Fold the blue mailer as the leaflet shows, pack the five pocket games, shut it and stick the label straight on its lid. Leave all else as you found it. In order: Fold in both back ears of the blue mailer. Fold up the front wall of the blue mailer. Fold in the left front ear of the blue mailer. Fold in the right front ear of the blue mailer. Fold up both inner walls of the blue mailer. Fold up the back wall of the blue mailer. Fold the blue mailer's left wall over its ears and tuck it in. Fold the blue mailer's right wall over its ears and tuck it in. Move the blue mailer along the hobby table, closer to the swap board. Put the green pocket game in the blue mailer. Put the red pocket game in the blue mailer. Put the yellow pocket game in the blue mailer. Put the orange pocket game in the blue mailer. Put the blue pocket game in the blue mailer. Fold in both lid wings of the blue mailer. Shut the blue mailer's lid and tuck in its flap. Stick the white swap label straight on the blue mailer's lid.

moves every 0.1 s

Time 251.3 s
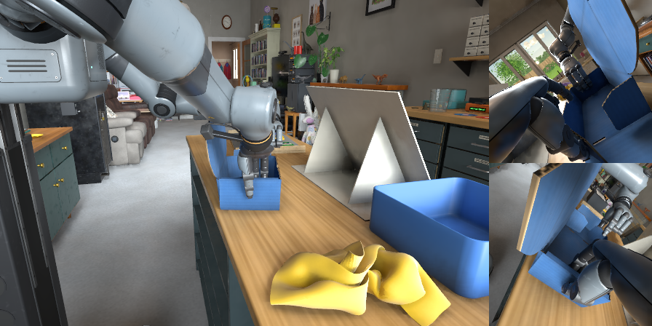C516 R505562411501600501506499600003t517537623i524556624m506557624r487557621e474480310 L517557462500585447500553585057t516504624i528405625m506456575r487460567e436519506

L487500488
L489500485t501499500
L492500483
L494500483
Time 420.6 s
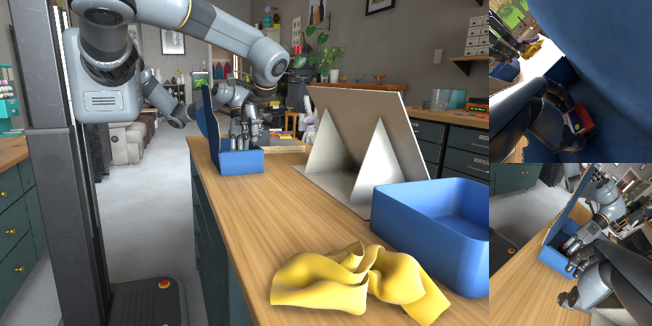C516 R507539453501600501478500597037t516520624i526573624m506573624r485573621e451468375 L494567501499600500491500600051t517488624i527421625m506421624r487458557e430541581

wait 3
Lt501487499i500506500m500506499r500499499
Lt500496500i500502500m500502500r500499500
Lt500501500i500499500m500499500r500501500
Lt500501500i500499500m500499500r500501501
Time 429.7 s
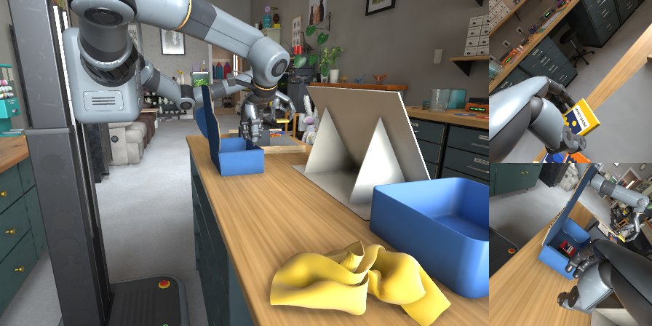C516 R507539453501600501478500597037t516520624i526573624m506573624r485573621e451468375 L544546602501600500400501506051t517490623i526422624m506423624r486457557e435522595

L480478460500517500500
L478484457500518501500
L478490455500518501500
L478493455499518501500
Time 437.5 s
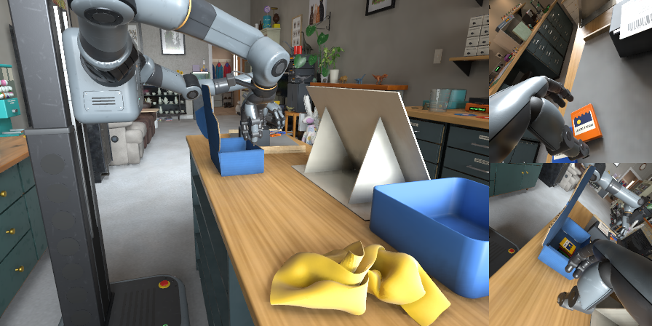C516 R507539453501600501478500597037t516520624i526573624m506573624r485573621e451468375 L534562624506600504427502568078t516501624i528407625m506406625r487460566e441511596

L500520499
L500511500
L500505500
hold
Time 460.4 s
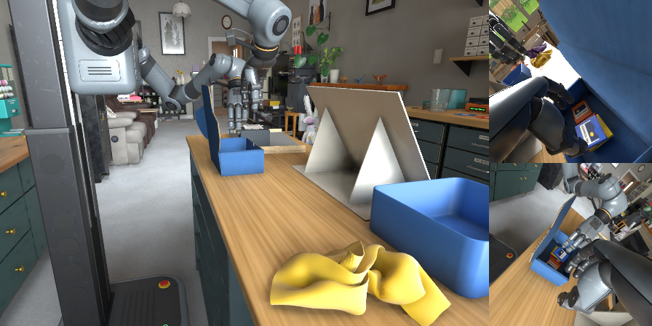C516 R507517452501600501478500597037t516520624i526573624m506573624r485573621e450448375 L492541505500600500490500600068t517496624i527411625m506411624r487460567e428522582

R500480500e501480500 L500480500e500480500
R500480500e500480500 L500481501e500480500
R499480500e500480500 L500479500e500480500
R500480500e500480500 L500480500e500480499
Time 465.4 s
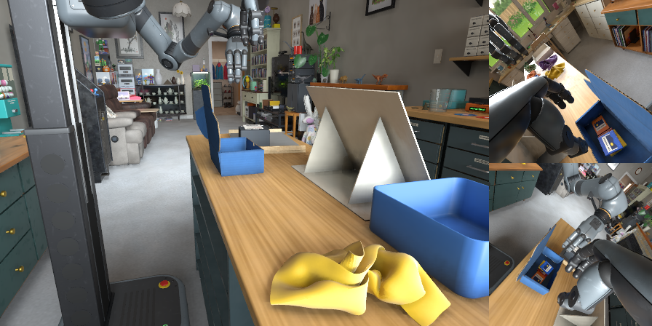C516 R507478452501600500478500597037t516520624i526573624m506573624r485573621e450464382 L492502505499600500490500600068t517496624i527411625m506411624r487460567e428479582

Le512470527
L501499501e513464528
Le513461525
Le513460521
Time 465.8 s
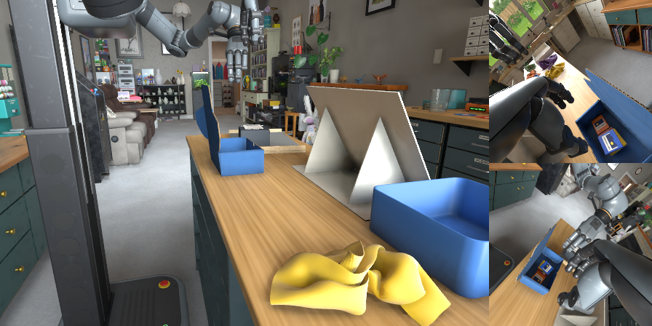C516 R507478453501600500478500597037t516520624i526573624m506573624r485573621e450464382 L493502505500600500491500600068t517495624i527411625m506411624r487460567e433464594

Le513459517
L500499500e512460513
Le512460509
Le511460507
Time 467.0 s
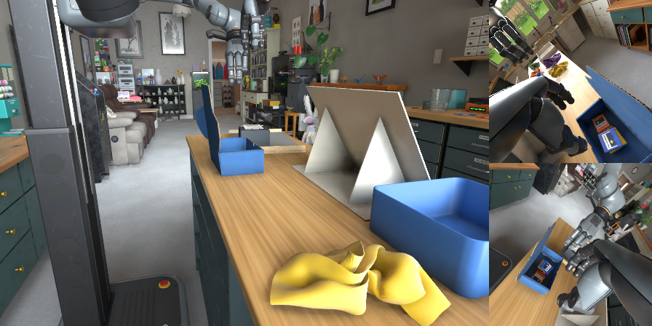C516 R507482452500600503481497598045t516516624i526578624m506578624r485578621e446466382 L492505509501600497484503599062t517492624i527414625m506414624r487460567e443418601

R497539499506508500500m500506500 L487525539492485498500t500497500
R497539498506508500500 L487524536493484498500t501488499i500505499m500506499r500500498
R497539496505508500500 L487522530494483498500t500499500i500500499m500501500r500500501
R498539495505509500500 L487518524495484498500t500502500i500501500r500500501
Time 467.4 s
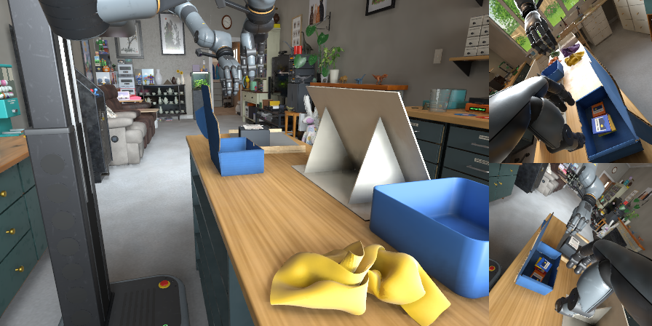C516 R506499452500599511493489599057t516510624i527583624m506584624r484584621e434472383 L486515524506599487461515591050t517485623i527418624m506419624r487460566e426424611

R496539496506510500500e472517506 L487516520496484498500r500500501
R494536497505511500500 L487515520497483497500
R493531498504512499500 L486513519498482497500
R492525498504513499500 L487512517499482498500
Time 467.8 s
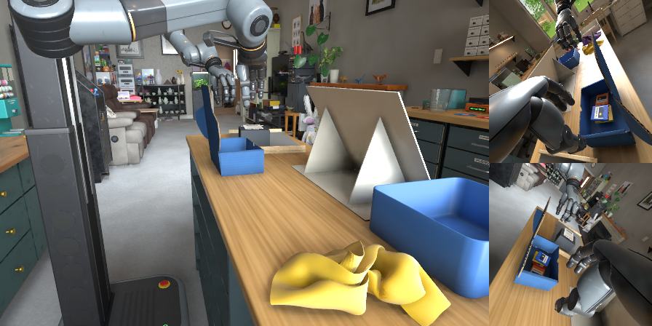C516 R504515450503598519509481598057t516510624i527583624m506584624r484584621e421478386 L481521532512598484440521577057t517490624i527417625m506417624r487460567e404440616

R492521498504513499500 L488512515499483498500
R492518497503513499500 L489510513499483498500
R492514498502513499500 L488510511499482498500
R491511499501513500500 L488509509499482497500
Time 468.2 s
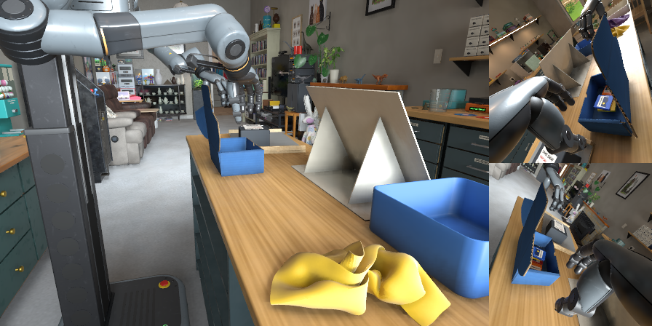C516 R500523449508597523528476593057t516510624i527583624m506584624r484584621e408480389 L475525538518597486422523558057t517490624i527417625m506417624r487460567e384453613

R490509499501514500500 L488509509499482498500
R490508499502514499500 L488508507499482498500
R490508500502513499500 L487507504500482498500
R490507500501513499500 L487506501500482498500
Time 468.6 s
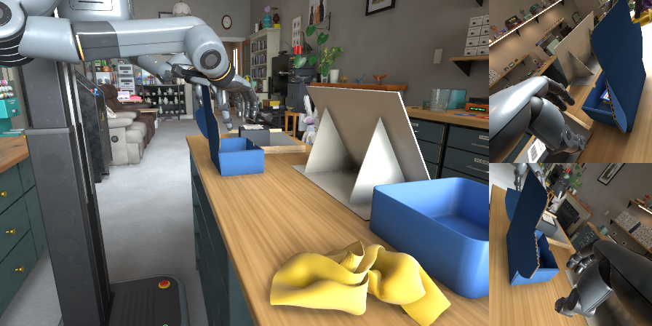C516 R496527449513596523547473584057t516510624i527583624m506584624r484584621e396481393 L470528541524596490410526535057t517490624i527417625m506417624r487460567e365465602

R491506500501513499500 L488505499500482499500
R491506501501513499500 L487505497500482499500
R491504503500514499500 L487504495500482499500
R490503504500514499500 L487504493500482499500e471515450
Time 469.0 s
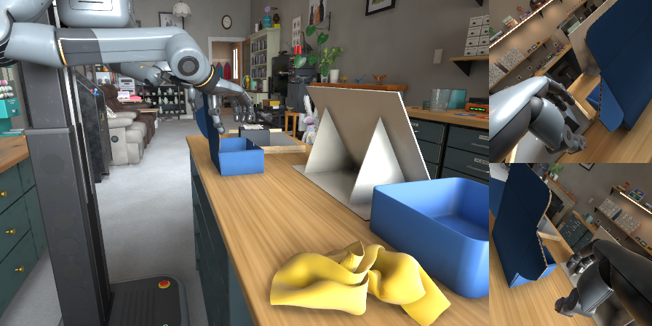C516 R492530450519596521563472573057t516510624i527583624m506584624r484584621e384481402 L464530541528596496404528509057t517490624i527417625m506417624r487460567e349474583

R490502504500513499500 L487503491500483499500
R491502504500513499500 L486502491500483499500e478507450
R491501505500513499500e477496529 L486502490500482499500e482503454
R491501505500514499500e478493526 L487502490500482499500
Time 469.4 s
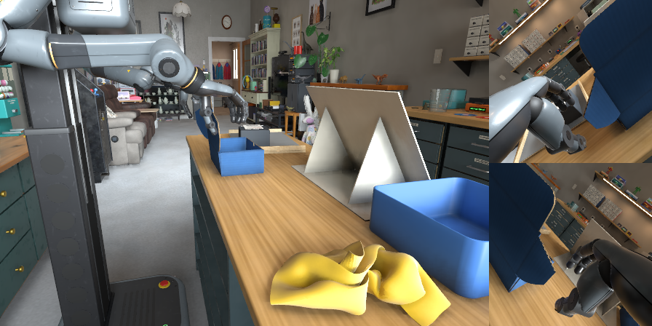C516 R488530451524596517576471558057t516510624i527583624m506584624r484584621e373480415 L458531537529596504406529483057t517490624i527417625m506417624r487460567e339477562

R491501505500514499500e479491527 L487502490500483499500
R493500505500511499500e484493524 L489502492500486500500
R496500503e492496513 L495500495
Re498499503
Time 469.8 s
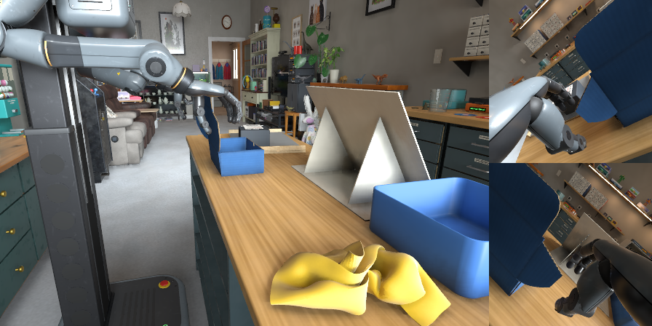C516 R485530453528595513583469546057t516510624i527583624m506584624r484584621e367477424 L454531534528595510411530465057t517490624i527417625m506417624r487460567e335476548

hold
L501501501500500500500
L500500500
hold
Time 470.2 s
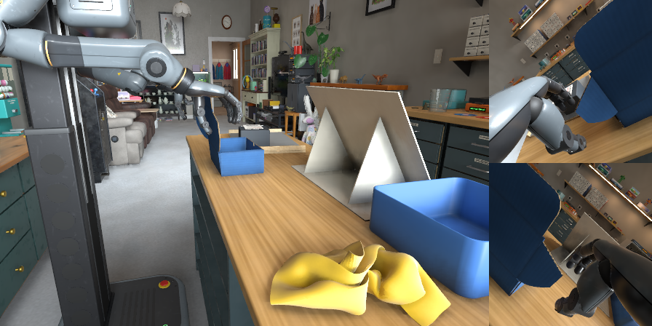C516 R486530453528595513583470546057t516510624i527583624m506584624r484584621e367477424 L454532534528595510411530465057t517490624i527417625m506417624r487460567e335476548

hold
R499502511t500504500i500497500m500498500r500498500e500501504 L509501494t500497500i500502500m500502500
R498503523t500505500i500495500m500495500r500495500e500502508 L518503488t500496500
R498504527e500503509 L521503485t501482498i499508499m500508499r500500498
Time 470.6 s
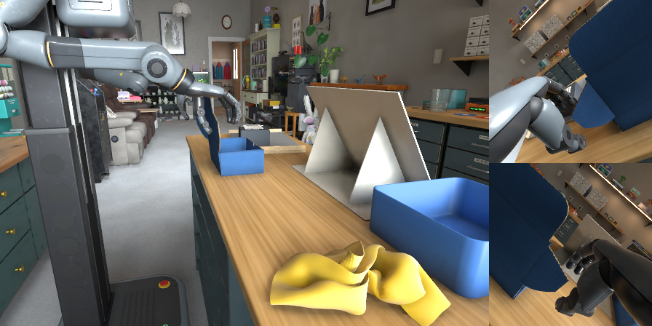C516 R485531458528595513583470546052t516513624i527581624m506582624r484582621e367478425 L458532532528595510411530465054t517488624i527418625m506418624r487460567e339480546

R498504525t501510499i500495500m500498500e500502509 L519503486t500497500i500503500m500504500r500499500
R498502516t500501500i500499500m500499500e500501505 L511501491t501487498i499508499m500507499r500500499
Rt501507499i500496500m500497500e500500501 L503500497t499506501i500499501m500499501r500500501
Rt500496500i500501500m500499500 Li500499500
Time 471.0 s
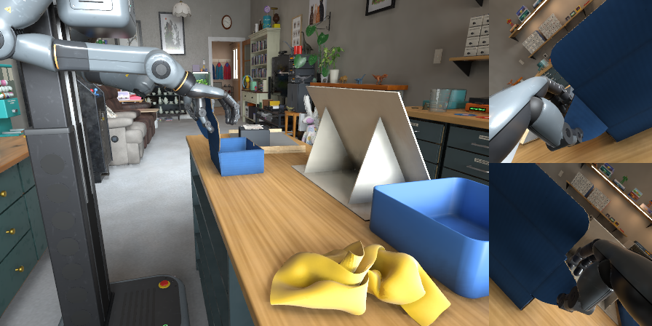C516 R484532465528595513583470546043t517518623i526577624m506579624r485579621e367478428 L463533528528596510411530465036t517477623i526425624m506424624r487460566e344484543

hold
hold
hold
Rt500505500i500496500m500495500r500495500 Lt500494500i500505500m500505500
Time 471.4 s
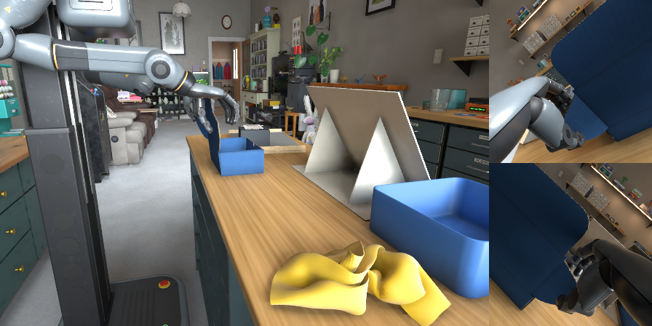C516 R484532465528595513583470546046t517516623i526578624m506578624r485579621e367478428 L463533528528595510411530465046t516484624i526422624m506422625r487460567e344484543

Rt500505500
Ri500496500m500495500 Lt500494500m500506500
Rt500503500i500496500m500495500r500496500 Lt500495500i500504500m500506500
Rt500503500i500496500m500495500r500496500 Lt500495500i500504500m500506500
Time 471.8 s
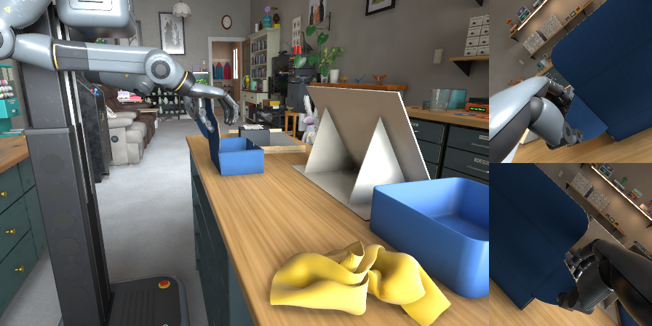C516 R484532465528595513583470546036t517520623i526573624m506572624r485574621e367478428 L463533528528595510411530465034t516478624i526427624m506429625r487460567e344484543

Rt500503500m500495500r500496500 Lt500495500i500504500m500506500
Rt500503500i500496500m500495500r500496500 Lt500495500i500504500m500506500
Rt500503500m500495500r500496500 Lt500495499i500504500m500506499
Rt500503500i500497500m500495500r500496500 Lt500494499i500504500m500506499
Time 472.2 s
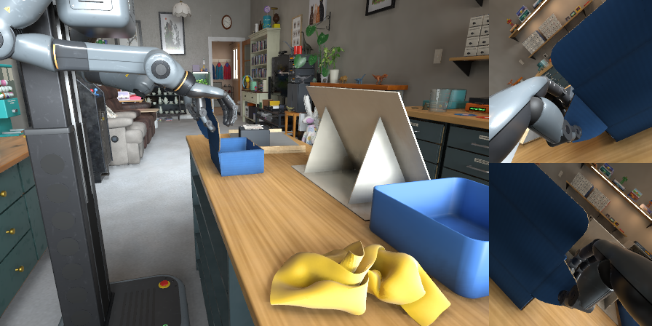C516 R484532465528595513583470546027t517524623i525569624m506566625r485569621e367478428 L463533528528595510411530465022t516473624i525433624m506436625r487460567e343484543

Rt500504500i500497500m500495500r500496500 Li500504500m500505500
Rt500504500i500497500m500495500r500496500 Lt500496500i500504500m500504500
Rt500504500i500497500m500495500r500496500 Lt500497500i500504500m500504500
Rt500504500i500497500m500495500r500496500 Lt500497500i500504500m500505500
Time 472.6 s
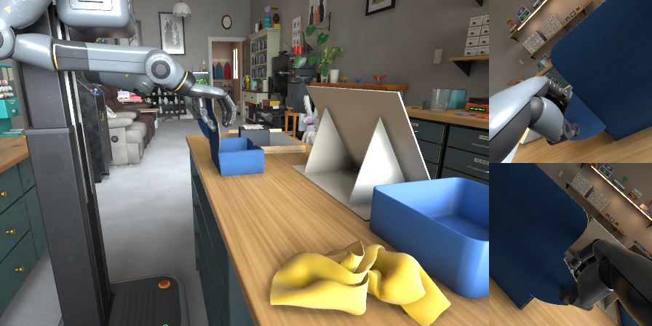C516 R484532465528595513583470546018t517528623i525565624m506560625r486564621e367478428 L463533528528595510411530465012t516468623i525437625m506442624r487460567e343484543

Rt500504500i500497500m500495500r500496500 Lt500496500i500505500m500505500
Rt500504500i500497500m500495500r500496500 Lt500496500i500505500m500505500
Rt500504500i500497500m500495500r500496500 Lt500496500i500505500m500504500
Rt500505500i500496500m500496500r500496500 Lt500495500i500505500
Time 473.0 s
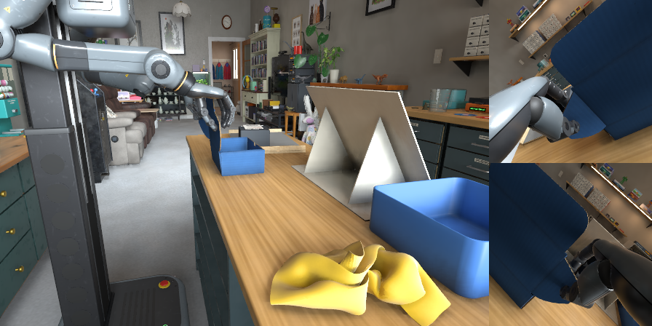C516 R484532465528595513583470546010t517531624i525562624m506554625r486559621e367478428 L463533528528595510411530465003t516464624i524443625m506448625r487460567e343484543

Rt500499500r500496500 Lt500499500i500501500m500501500
Ri500496500r500496500 Lt501490497i500505498m500504498r500500499
Rt500498500i500496500r500496500 Lt503481492i499510495m500508495r500500497
Ri500496500r500496500 Lt503475489i499513494m500511493
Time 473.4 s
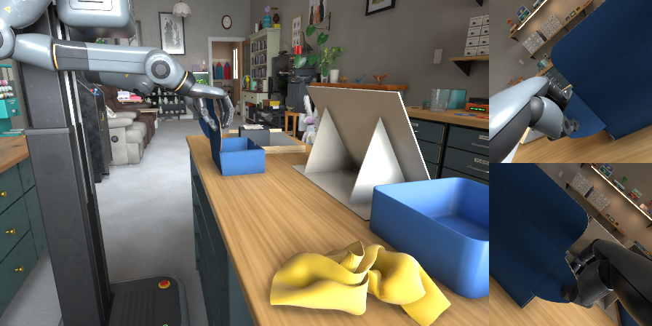C516 R484532465528595513583470546007t517531624i524558624m506551625r487555621e367478428 L463533528528595510411530465000t517463624i524444625m506449624r487460566e343484543

Ri500496500 Lr500500497
Ri500496500 Li499513495m500511494r500500497
Rt500505499i500500499m500499499 Lr500500497
Rt501513497i500496498m500497498 Lr500500497
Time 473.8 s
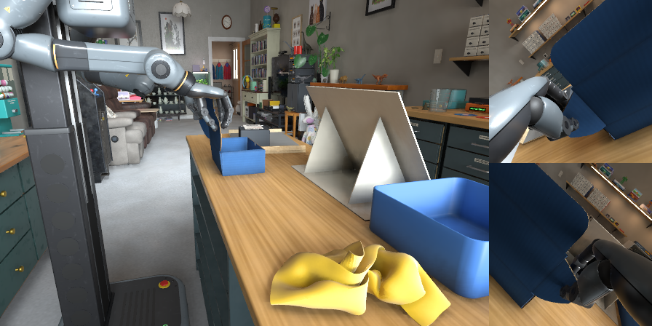C516 R484532465528595513583470546004t517532624i524553624m506551625r487552621e367478428 L463533528528596510411530465000t517461623i524444624m506450624r487460562e344484543

Rt500506500i500498500m500501500
Rt500505499i500497500m500499500r500496500 Lr500499497
Rt501513495i499492496m500496498
R501500501500497500500t503523490i499487493m500493496 L501499500501504500500
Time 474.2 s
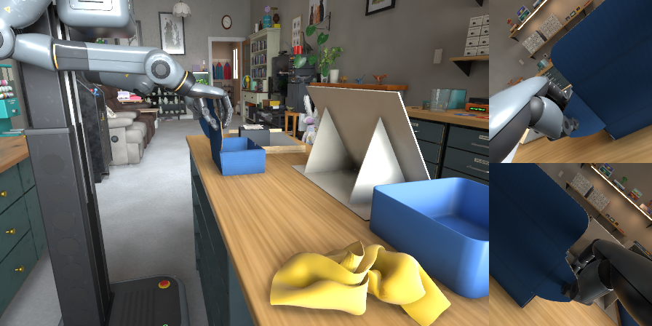C516 R484532465528595513583470546000t517536623i524553624m506550624r487549621e367478428 L463533528528595510411530465000t517461623i524444624m506449624r487459558e344484543

R502500501499490499500t503523490i499487493e515504461 L504499501501511500500r500499498
R503499502498486499500i499486494m500493497e524503444 L505499502501517500500
R504499502499485500500 L506499501502519500500
R504499503499485500500 L506499501502518501500
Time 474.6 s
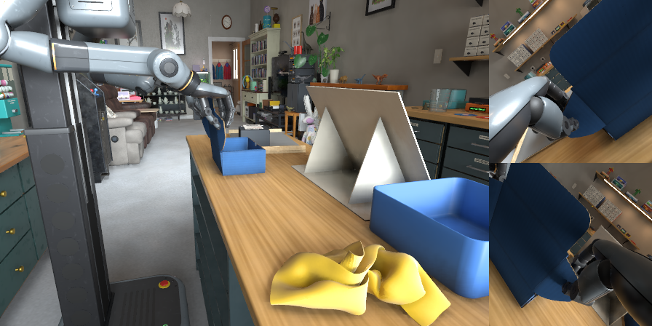C516 R485532465526595516573470561000t517537623i524553624m506550624r487548621e376479409 L465533529530595506406530486000t517461623i524444624m506450624r487458556e345484554

R504499504499485500500 L506499501502518501500
R503500505499485500500 L506499501501519500500
R502500505499484499500 L507499500501519500500
R502499505499484499500 L507499499502518501500
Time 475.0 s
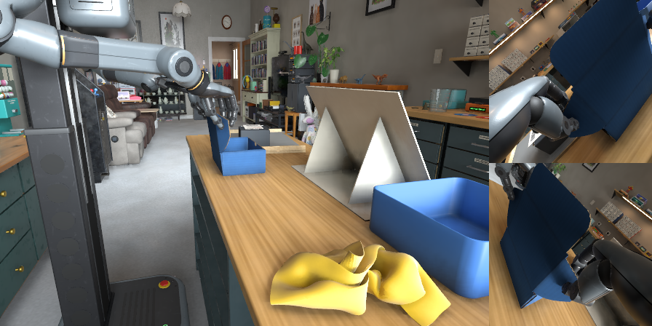C516 R487532467523596519557471577000t517537623i524552624m506549624r487548621e390476391 L467532529530596500405529513000t516461623i524445624m506450624r487458556e352483572

R502499505499485500500e536488472 L506498498502518501500
R502500505499485500500r500497498e537487476 L506498498501518500500
R502499506499485500500 L506499498501518500500
R502499506499485500500e538485481 L506499498501518501500
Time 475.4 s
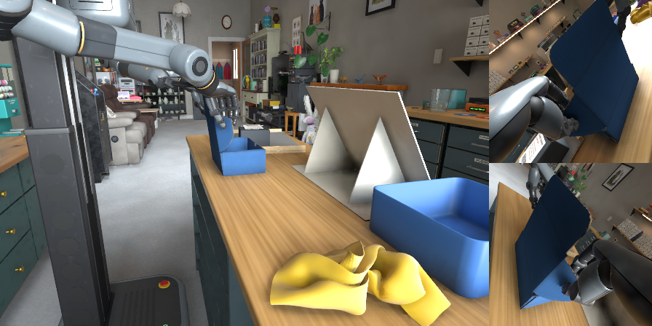C516 R488532468519596521538473588000t516536623i524551624m506549624r487548620e407470380 L470532528528596495412528539000t516462623i524446624m506449624r487458556e363478590

R502499505499485500500e535487486 L506498497501519501500
R501500505499485500500e534487489 L506498497501519501500
R500500506499485500500e534486492 L506499497501518501500
R500499506499485500500e532488495 L505498496501518500500
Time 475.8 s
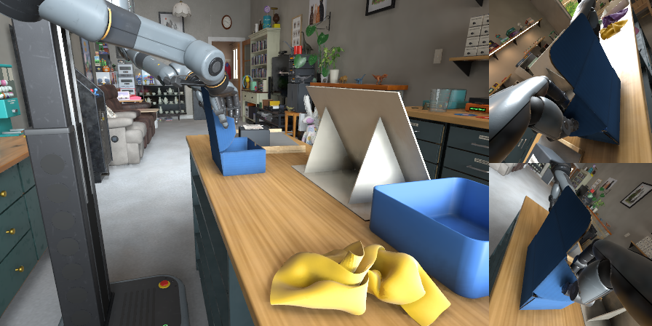C516 R489532470514596522517475595000t516536623i524551624m506549624r487547620e422464375 L472532527525596490427526563000t516462623i524447624m506449624r487458556e379468604

R500500505499484500500e529492498 L505498496501518500500
R500500505499485500500e526496501 L505498496501518501500
R500500506499485500500 L505499495501518501500
R500499506499485500500 L505499495501518501500
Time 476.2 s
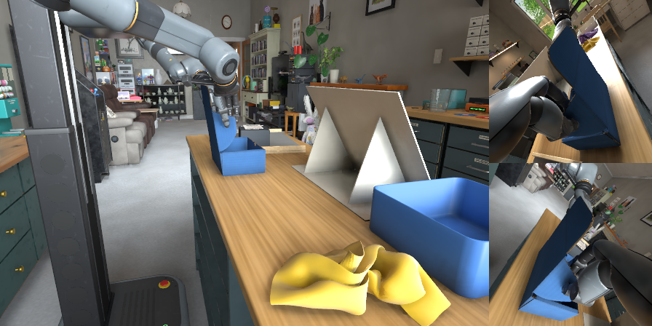C516 R489532472510597523495477597000t517536623i524551624m506549624r487548620e433462375 L473532525521597486446524581000t516462623i524447624m506449624r487458556e397456612

R499499506499485500500 L505498494501518501500
R499500505499485500500 L504498494501518501500
R499500505499485500500 L503498493501519501500
R499500506499485500500 L504498493501519501500
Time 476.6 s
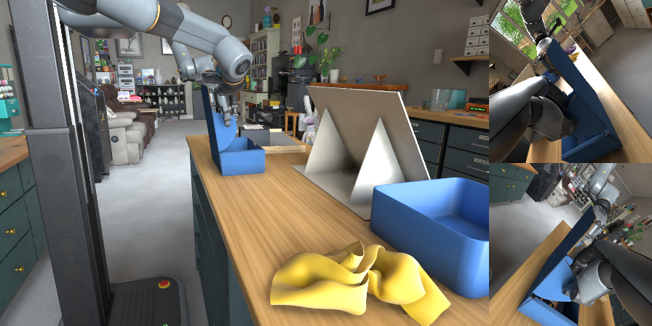C516 R489531474505597522473480594000t517536623i524551624m506549624r487548620e441463377 L474532522516597482471522593000t516462623i524447624m506449624r487458556e419439613

R499500506499485500500 L504499493502518500500
R499500506499485500500 L503499493502518500500t504476490i499509496m500512493r500499500
R498500506499485500500 L502499493502519501500
R498500504499488500500 L502499496502515501500
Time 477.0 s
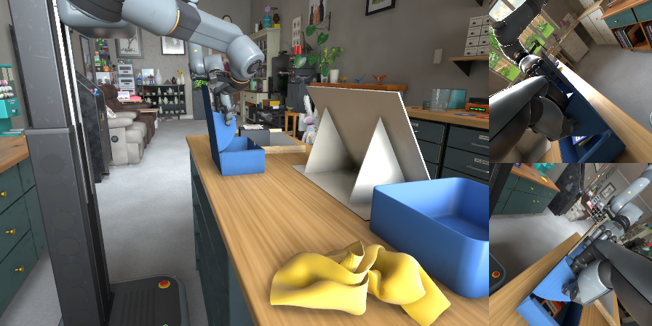C516 R488531476500598521452482586000t517536623i524551623m506549624r487548620e448465382 L475532520511598481497519598000t516462623i524447624m506449624r486457556e442421601

hold
R498500502
hold
hold
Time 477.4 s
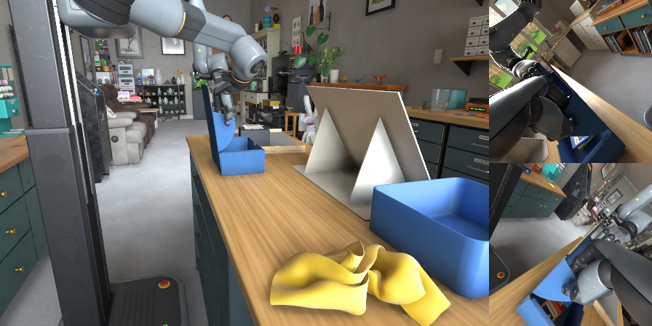C516 R488531476499598520448482584000t517537623i524551624m506549624r487548620e449466383 L475532520509598481503518598000t516462623i524447624m506449624r486457556e446418597

hold
Rt504523491r500499499
R500500500501502500500 Lt502488496i500505498m500507497
R500500499501506500500 Lt500499500i500500501m500501500
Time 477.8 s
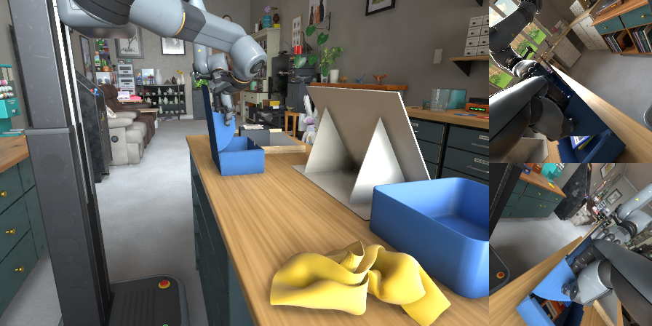C516 R488531476499598521449482584000t517537623i524551624m506549624r487548620e449466383 L476532520509598481503518598000t516462623i524447624m506449625r486457556e446418597

R500500499501509500500 Lt500501500i500499500m500499500
R500500499501510500500 Lt500501500i500498500m500498500
R500500498501510500500 L500498500500498500500t500501499i500497499m500498499
R500500497501509500500 L500495501499494500500t500501499i500496500m500497500
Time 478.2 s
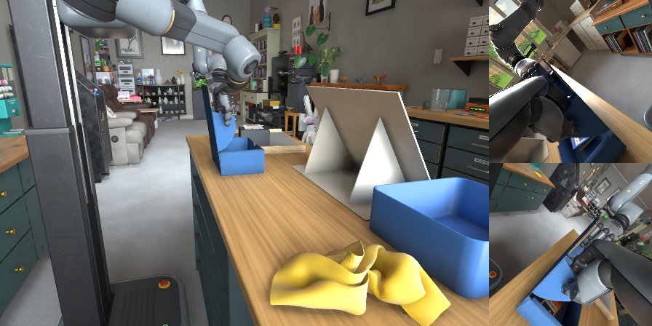C516 R488531476502598522462481590000t517537623i524552624m506549624r487548620e444465380 L475532520509598482502518598004t516466624i524445624m506447625r486457556e446418598

R500500497501509500500 L500492502499491500500t500506499i501491500m500488500r500502504
R500499498501509500500 L499492503499490500500t501513499i501486501m500483500r500503506
R499499498501511501500 L498487504499489500500t501520499i502482501m500481500r500503507
R500500496502514501500 L497477504498486500500t501524498i502481500m500481500r500501506
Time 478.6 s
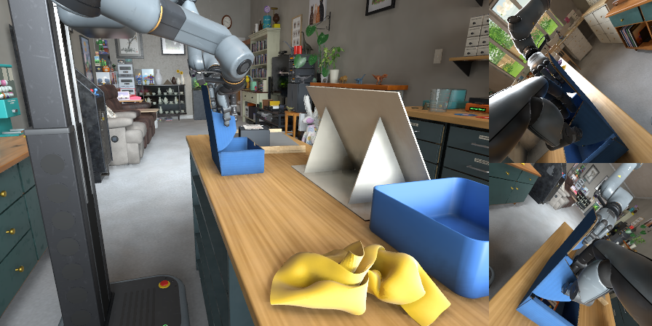C516 R488531475505597522473480594000t517537623i524552624m506549624r487548620e440463377 L476528521511598481489520597026t516476623i525433624m506434624r487459561e435422606

R500501495502516500500 L495476503499485500500t501525498i502483500m500483500r500500504
R499501494502517500500 L492485503500484501500t501517499i501490500
R499500495502518500500 L491492502499484502500t500500501r500500501
R499500495501518501500 L492495502499484503500t499492502r500500501
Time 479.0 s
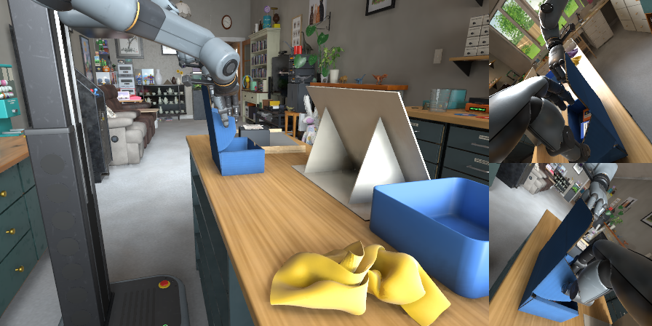C516 R488531472510597523501476597000t517537623i524552624m506550624r487548620e431461374 L473520522514598484464521591071t518502622i527415625m506414624r487460566e414434615

R500501496501517501500 L494495501499484503500
R500501496502517501500 L494495500500484503500t500495501
R500500495502517502500 L493494499500485503500t500498500
R499500495501517502500t503522491i499486494m500492496r500499500 L493494498499485502500
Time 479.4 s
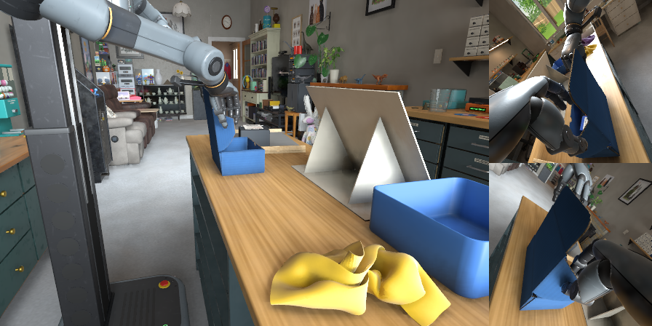C516 R488532470514596522526475593000t517537623i524552624m506550624r487548620e419465375 L470517522512598486442518579063t517493624i527415625m506414624r487460567e401443616

R499500496500518502500 L494495496499484502500
R499501497500518502500 L496495493500484502500
R499501497500517502500 L499495488500485501500
R498501496501517502500 L503496481500484500500
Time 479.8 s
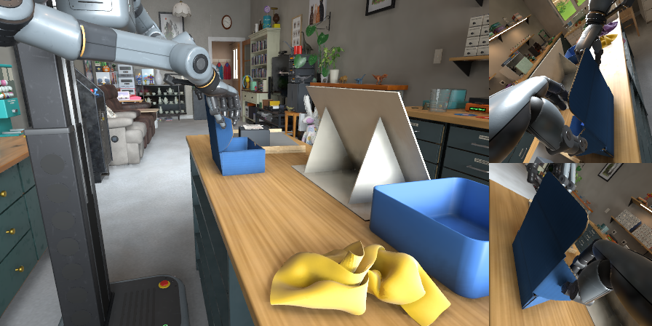C516 R488532468516597519551475583000t517537623i524551624m506550624r487549620e402474384 L469514520513599489424517563062t517493624i527415625m506414624r487460567e395454613

R498501496500518502500 L507495472500486500500
R498500497500518502500 L511492462500490500500
R498500498500517501500 L513491457501494500500
R498501498500517501500 L515491455e540531466
